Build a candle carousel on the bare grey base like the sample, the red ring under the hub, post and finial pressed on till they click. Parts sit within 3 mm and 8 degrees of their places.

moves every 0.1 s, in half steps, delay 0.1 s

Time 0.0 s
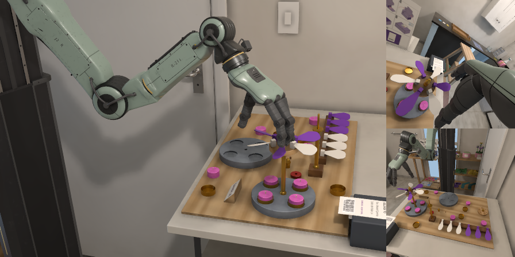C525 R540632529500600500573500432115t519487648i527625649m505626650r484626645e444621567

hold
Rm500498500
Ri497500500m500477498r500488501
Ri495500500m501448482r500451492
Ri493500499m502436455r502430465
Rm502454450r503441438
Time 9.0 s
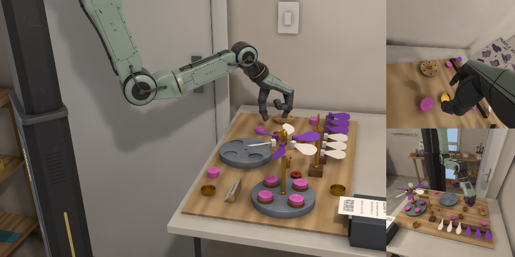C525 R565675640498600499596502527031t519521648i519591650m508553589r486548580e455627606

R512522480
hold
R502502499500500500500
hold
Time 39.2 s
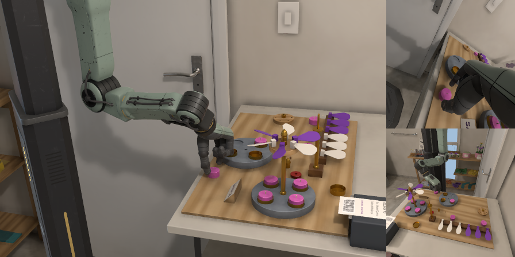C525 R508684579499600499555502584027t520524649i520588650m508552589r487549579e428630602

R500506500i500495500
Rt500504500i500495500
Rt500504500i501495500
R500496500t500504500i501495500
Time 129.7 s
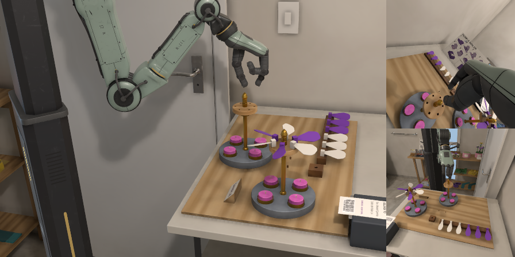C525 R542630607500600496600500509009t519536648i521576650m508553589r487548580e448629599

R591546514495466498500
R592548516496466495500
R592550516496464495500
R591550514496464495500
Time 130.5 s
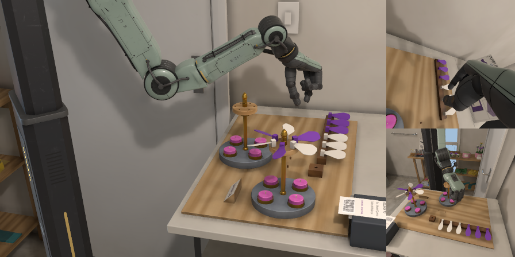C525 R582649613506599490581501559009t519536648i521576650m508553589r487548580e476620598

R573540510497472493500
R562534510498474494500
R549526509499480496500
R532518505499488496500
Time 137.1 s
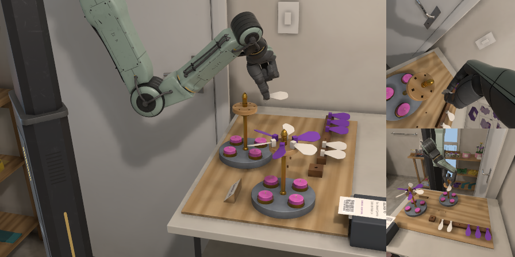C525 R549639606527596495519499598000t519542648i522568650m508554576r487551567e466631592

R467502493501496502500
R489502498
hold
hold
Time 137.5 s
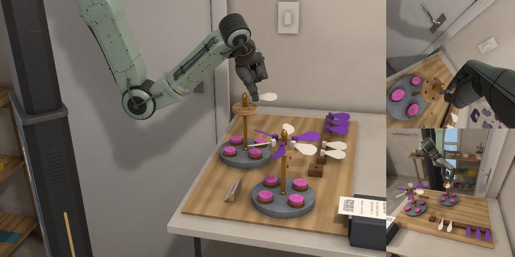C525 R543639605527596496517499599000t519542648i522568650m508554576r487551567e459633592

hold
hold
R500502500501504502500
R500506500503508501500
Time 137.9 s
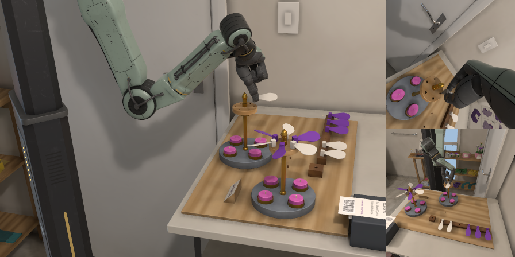C525 R543639605527596496517499599000t519542648i522568650m508554576r487551567e460633592

R500512500503506501500
R500514500
R500516500
R500516500
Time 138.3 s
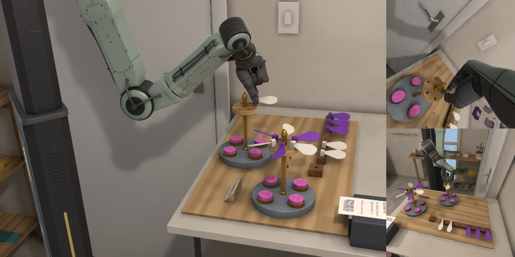C525 R543642605526597496521498598000t519542648i522568650m508554576r487551567e458634593

R500510500
R500504500
hold
hold
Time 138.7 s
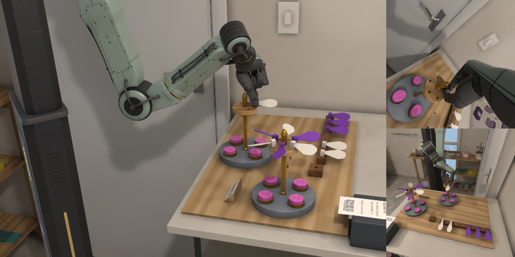C525 R543644605526597496521498598000t519542648i522568650m508554576r487551567e457634593

R500500500500506500500
R500500500500510500500
R499500498500514500500
R498500494500518500500
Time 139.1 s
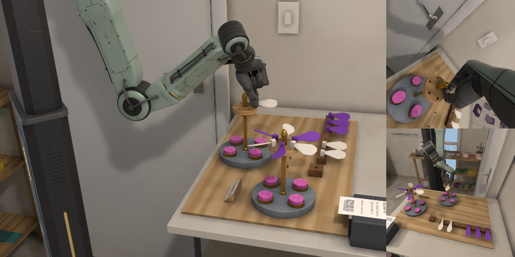C525 R543644605525597495526498597000t519542648i522568650m508554576r487551567e456634593

R499498496499516498500
R499500496499510498500
R499500498500506500500
hold
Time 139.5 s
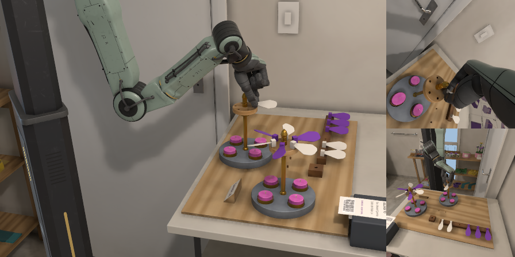C525 R543643604525596492535498594000t519542648i522568650m508554576r487551567e452635594

hold
R504500499503500507500t501507498i501493498
R507500497506500515500t500502499i500498499
R506500500504500511500t500499500i500501500
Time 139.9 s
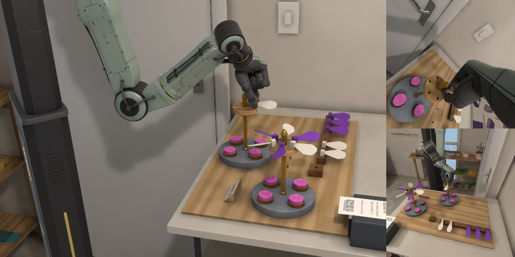C525 R543643604521597494536498593000t519542648i522569650m508554576r487551567e454635594

hold
R500500500t500499500i500501500
Rt500499500i500501500
R500498500t500498500i499502500
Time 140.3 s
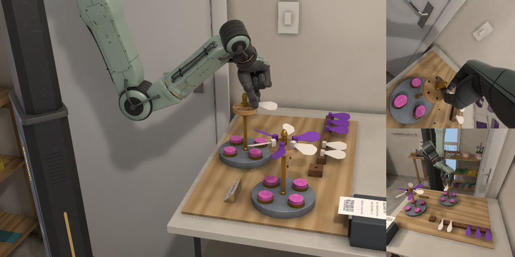C525 R543644604518598495536498593003t519540648i522570650m508554576r487551567e457634593

R500486500
R505474502i500502500m500500502r500499503
R523470510i500502500m500498508r500499506
R547474520500498500500m500499505r500499506
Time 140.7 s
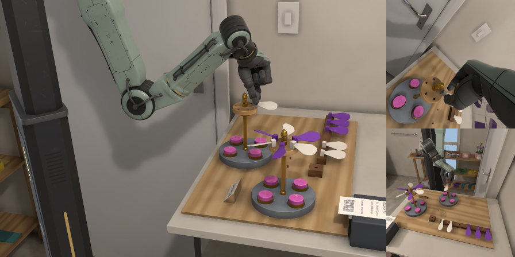C525 R544640604518598495536498593005t519539648i521572650m508554577r487551569e459634593

R570488531m500499508r500499507
R586502539499498498500m500500506r500499506
R589514542m500500506r500499505
R587522541499498496500
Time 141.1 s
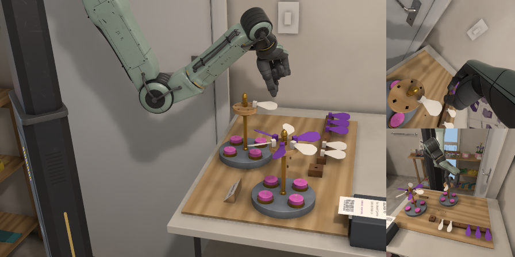C525 R560638611518598495535499594005t519539648i521573650m508552587r487549578e471629593

R584530538m500500502
R581540537499500496500
R578552536
R573560534499498496500
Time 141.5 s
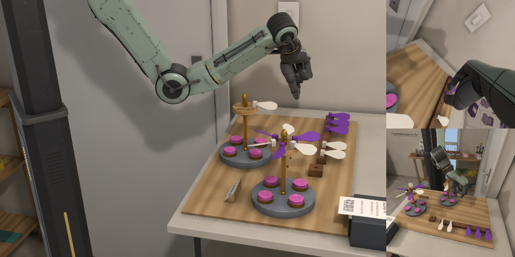C525 R579646620519598493534500594005t519539648i521573650m508552589r487549579e483624596

R568566531
R565570528
R560570526
R557568525500498496500
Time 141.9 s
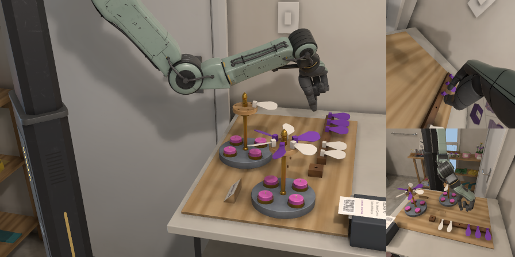C525 R592658626519598493533500594005t519539648i521573650m508552589r487549579e492618599

R553562525
R547556520
R531540514499500496500
R516522509
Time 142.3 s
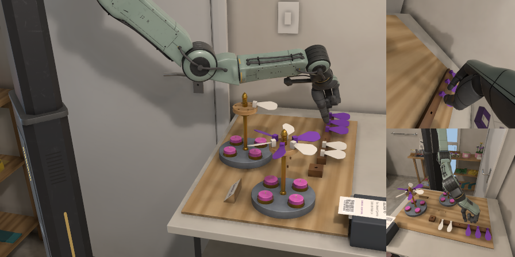C525 R605673632520598493532500595005t519539648i521573650m508552589r487549579e502610601

R506510504
hold
hold
hold
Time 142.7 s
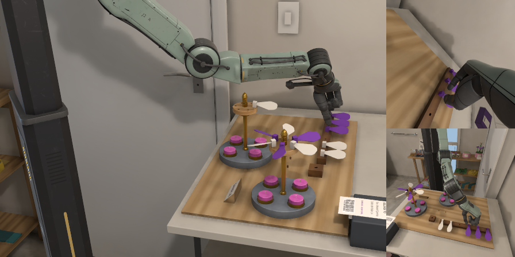C525 R606675632521597492532500595005t519539648i521573650m508552589r487549579e504608602

hold
R502512499t500498500i499503500
R502524499
R500528500
R500526500i500501500
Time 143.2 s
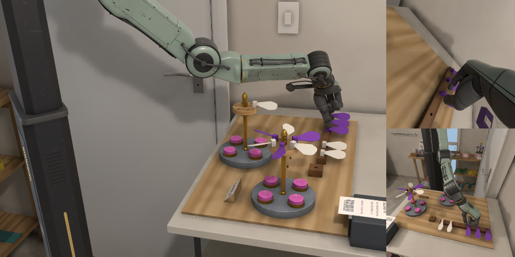C525 R607677632521597493532500595007t519538648i521575650m508553589r487549579e505607602

R500516500
hold
hold
R498500501t501501500i500499500
R498502501t500504500i500496500
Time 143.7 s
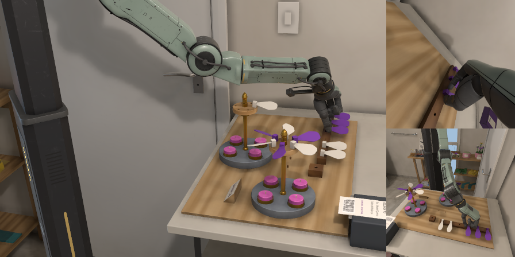C525 R607681632521597493532500595008t519537648i521576650m508553589r487549579e505607602

R500502500t500504500
Rt500504500i500495500
Rt500503500i500495500
Rt500503500i500495500
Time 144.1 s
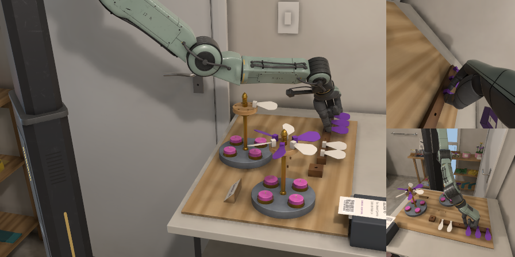C525 R607682632521597493532500595002t519541648i521572650m508553589r487549579e505607602

R500498500t500499500i500499500
R500484500t501503499i501496499m500500499r500500499
R498466501t501508497i501493497m500500496r500500496
R492448497500504500500t501510497i502491497
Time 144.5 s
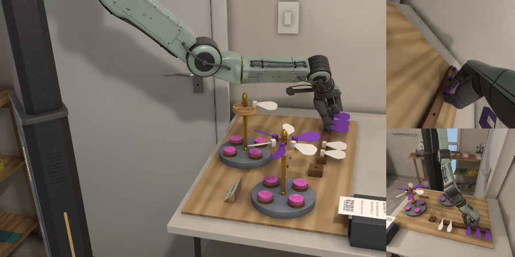C525 R607679632521597493532500595001t520541648i522569650m508553589r487549579e505607602

R484438493500506500500m500500496r500500496
R479434489500510500500t501509498i502491497m500500496r500500497
R468442484500514500500i501491497m500500496r500500497
R459448482500516500500m500500496r500501497
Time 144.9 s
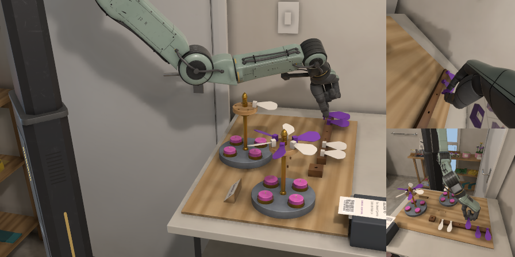C525 R603666630522597491538500593000t520543648i522569650m508553583r487549574e499613602

R453448480500520500500m500500496r500501497
R449444475498522501500
R444442472498524501500m500500497r500501497
R438440473500528500500
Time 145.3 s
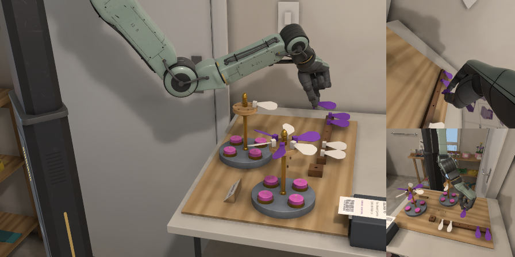C525 R592653625521597488552500586000t519543648i522569650m508553579r487550570e488621601

R433438470498530501500m500501497r500501498
R426440464498532501500
R421446462498534501500
R418456461499536503500
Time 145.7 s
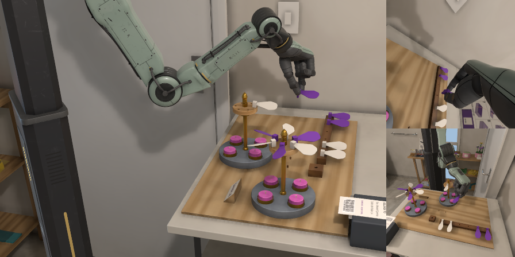C525 R576640618518597483570499571000t519543648i522569650m508554576r487551568e476627600

R416464460499536503500
R416478460496536501500
R416488460496538501500
R416494460496538501500
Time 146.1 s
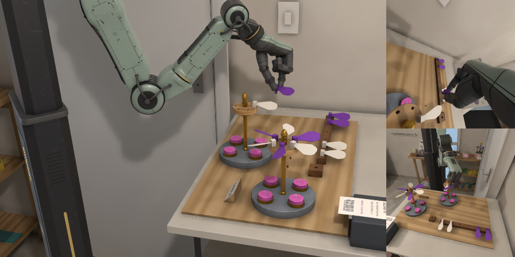C525 R558633609513597478587499550000t519543648i522569650m508554576r487551568e463632600

R416500460498536501500
R426512464498534501500
R436524469497528503500
R462530480497518503500
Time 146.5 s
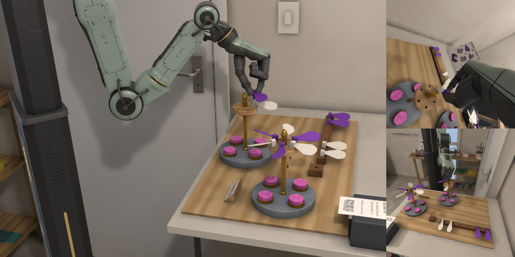C525 R540634601507597475597499525000t519543648i522569650m508554576r487551568e447636600

R486528492
R497518499
hold
hold
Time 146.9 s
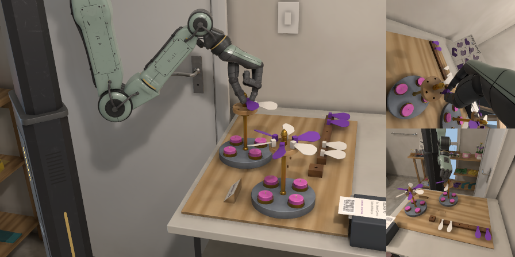C525 R537639599505596474598500520000t519543648i522569650m508554576r487551568e439637599

hold
hold
R500500500499504496500
R502502499500506494500
R500504500500508494500
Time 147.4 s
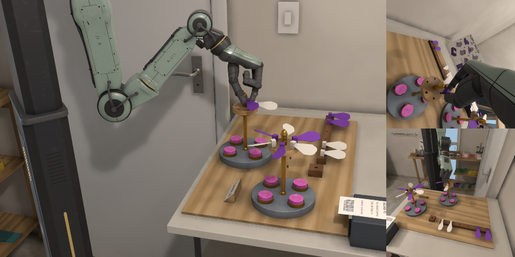C525 R537639599506596473598499518000t519543648i522569650m508554576r487551568e438637599

R500504500500510494500
R500510500499506496500
R500516500499502498500t502509497
R500518500
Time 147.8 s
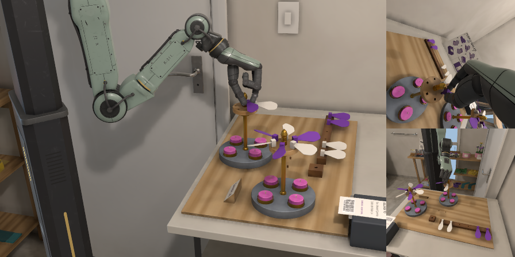C525 R537641599508596472599496513000t519543648i522569650m508554576r487551568e435637599

R500516500
hold
hold
hold
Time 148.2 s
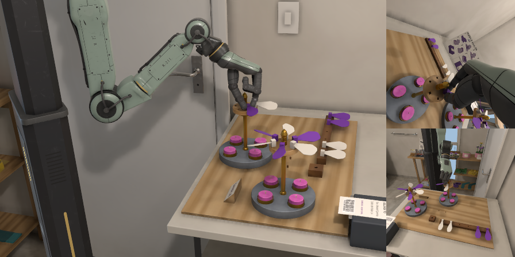C525 R537644599508596472599495513000t520543648i522569650m508554576r487551568e432637599

R500500500500494500500
R503500501500488500500
R504500500500478500500
R507500502500470500500
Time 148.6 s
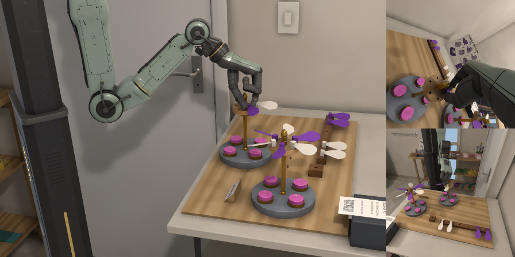C525 R537644599510596473598495520000t520543648i522569650m508554576r487551568e432637599

R508500503500466500500
R508500503500466500500
R508500503500466500500
R508500503502464499500
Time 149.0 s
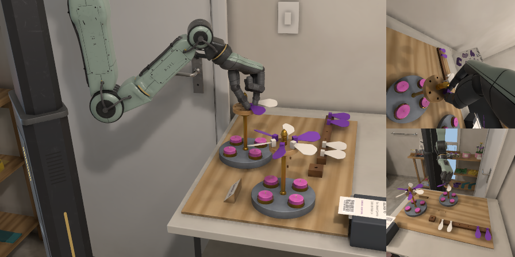C525 R539644600516596476590496544000t520543648i522569650m508554576r487551568e433637599

R506498504502464499500
R506498504500466500500
R507500506500466500500
R507500506500466500500
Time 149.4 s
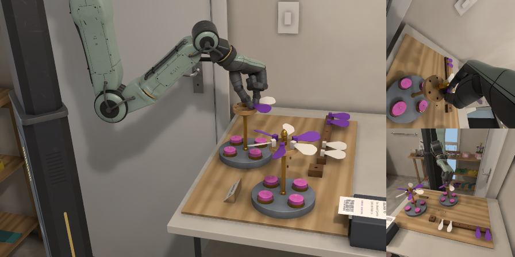C525 R541643601523596481575495566000t520543648i522569650m508554576r487551568e437637598

R505500507500466500500
R505500507501466502500
R505500507501466502500
R504500505500468500500
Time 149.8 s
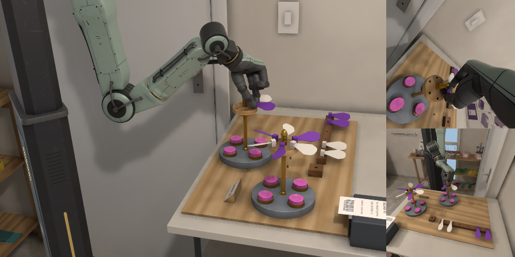C525 R542643603527596488554495584000t520543648i522569650m508554576r487551568e444636597

R501502504500476500500
R501500504501484502500
R501500502501492502500
hold
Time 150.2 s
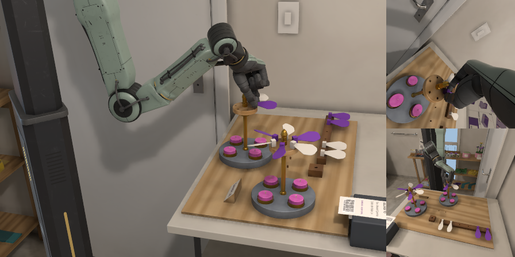C525 R543643604528596493540495592000t520543648i522569650m508554576r487551568e449636595

R500500500
hold
Rt502507498i501494498
R504500499503500507500t500502499i500498499
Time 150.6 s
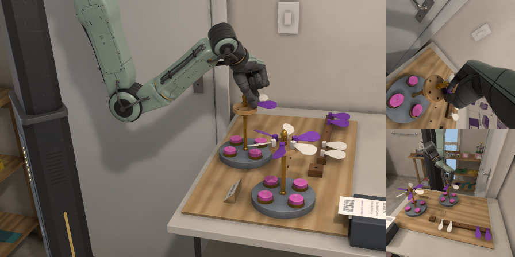C525 R543644604528596493539495592000t520543648i522569650m508554576r487551568e449636595

R506500498506500515500t500499500i500501500
R506500498504500511500
Rt500499500
Rt500499500i500501500
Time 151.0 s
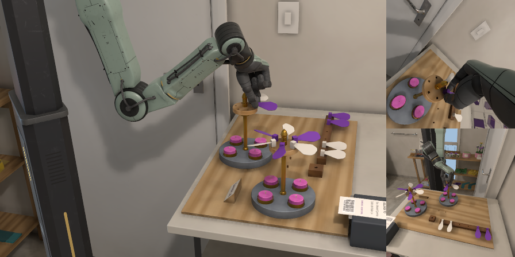C525 R543644603521598495540496592002t520541648i522570650m508554576r487551568e454635594

Rt500498500i500502500
Rt500499500
Rm500500502r500499502
R500498500i499501500m500499506r500498506
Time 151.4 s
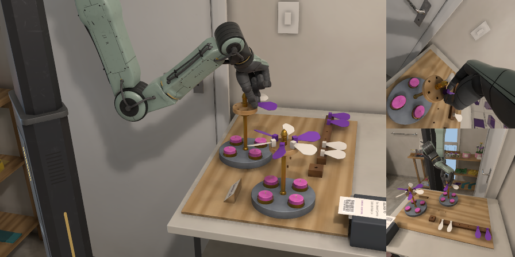C525 R543644603521598495540496592004t520539648i522572650m508554576r487551568e454635594

R501484502i499501500m500497507r500499506
R506470500t500499500i499501500m500499508r500499507
R531468492498498501500r500499506
R563476484497498499500m499501505
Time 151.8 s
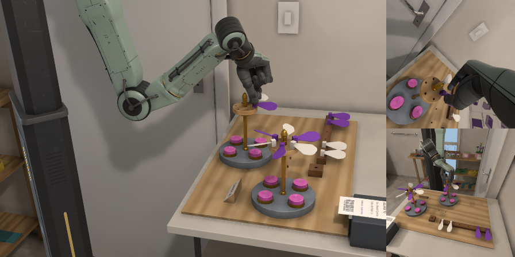C525 R544639603521598495540496592004t520539648i521573650m509552584r487549576e456634593

R588490479497496497500
R600506476496496495500m500500503r500500501
R596528476496496495500m500500502
R588548479496496495500
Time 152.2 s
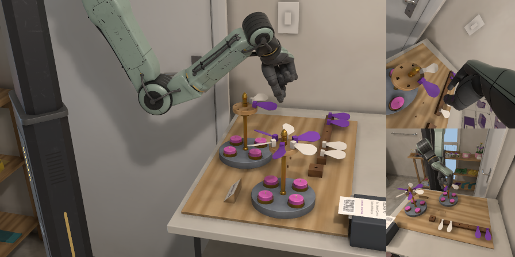C525 R564639598523597493537498593005t519539648i521574650m508552589r487548579e472629590

R576568481496496495500
R566584483
R561590485498498494500
R561588485498498494500
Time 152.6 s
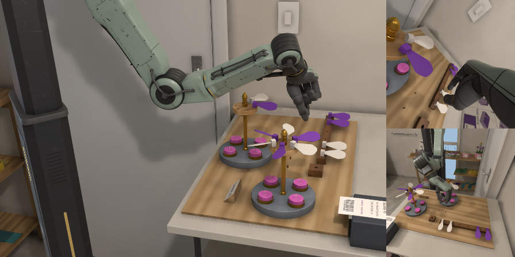C525 R581655594525597492534499594005t519539648i521574650m508552589r487548579e480625588

R554584485498498494500
R546576486496498495500
R529556491
R510536498
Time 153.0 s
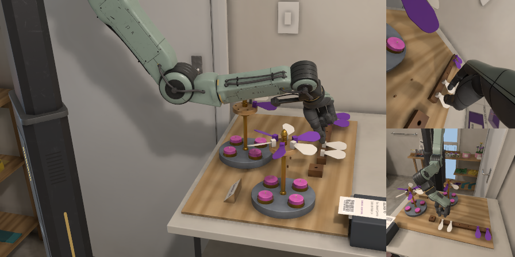C525 R592672591527596491532500595005t519539648i521574650m508552589r487548579e487620586

R500518500
hold
hold
hold
